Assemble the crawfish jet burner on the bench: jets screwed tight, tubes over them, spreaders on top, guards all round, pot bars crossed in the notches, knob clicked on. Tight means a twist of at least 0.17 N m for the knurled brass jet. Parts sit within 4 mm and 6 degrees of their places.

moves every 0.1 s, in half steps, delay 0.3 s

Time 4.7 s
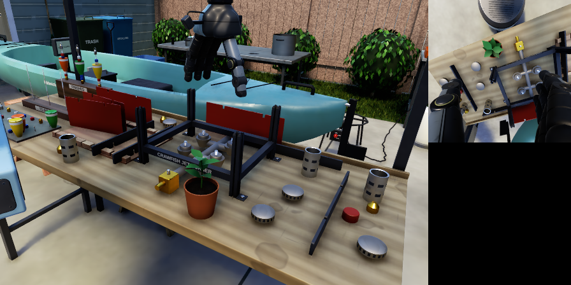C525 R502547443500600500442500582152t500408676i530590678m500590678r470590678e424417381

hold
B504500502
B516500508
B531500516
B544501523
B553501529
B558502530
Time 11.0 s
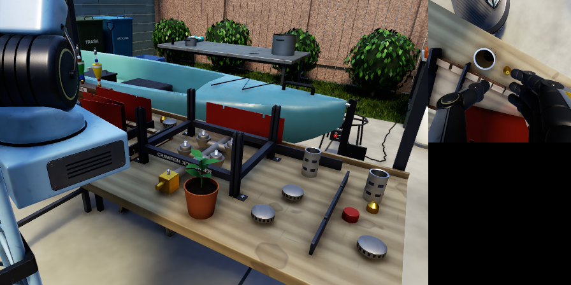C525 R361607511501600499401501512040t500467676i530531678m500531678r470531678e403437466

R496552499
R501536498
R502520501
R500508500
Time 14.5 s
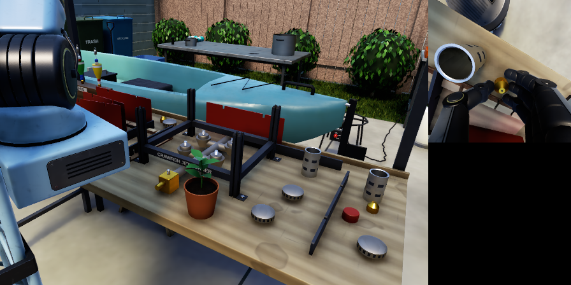C525 R360618513501600500400501509026t500478675i530518676m500527678r470518676e397445474

R584442509499472502500
R593452508499470502500e574468462
R595458508498470499500
R593464508498470499500
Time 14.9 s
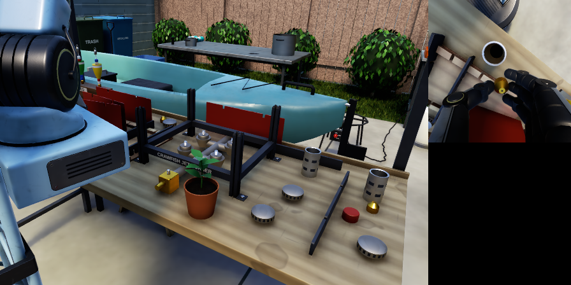C525 R374602514501600500400501494026t500478675i530518676m500527678r470518676e414435465

R595466508500470500500
R598466507500470500500
R595466508498468499500
R595466508498468499500t500508498i500499500m500487496r500499500
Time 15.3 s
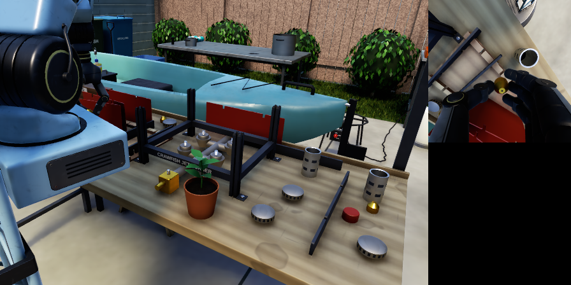C525 R394594515500600500404500471026t500478675i530518676m500527678r470518676e430430457

R599466510500468500500
R602466509501468498500
R603468509501468498500
R603476509498466499500t500509497i500499500m500486496r500499500
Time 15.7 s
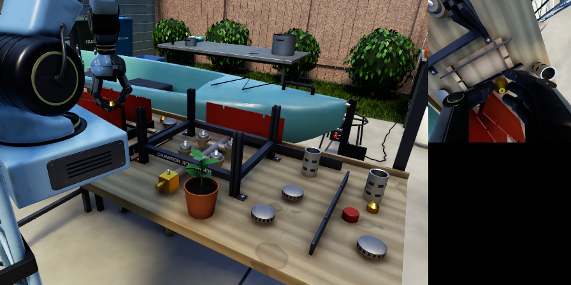C525 R415587517500600500414500449026t500478675i530517676m500527678r470517676e444428449

R603488509498466499500
R603504509500466500500
R602520509500466500500
R603534509500468500500
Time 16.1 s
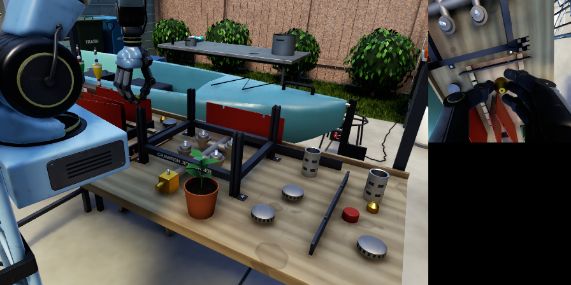C525 R441582519500600499432500427026t500478675i530516676m500527678r470516676e457428441

R601544511500468500500
R599548510501468498500
R599550510501468498500
R597550509503468499500
